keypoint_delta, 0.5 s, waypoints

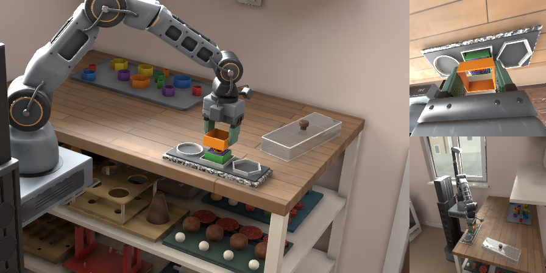R 94 740 1603, 0 100 0, 87 0 -49, 60. Base. Camera 827, 3 42 91, 100 -7 0

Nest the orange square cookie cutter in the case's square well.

R501507496505500497495500503 B500500500
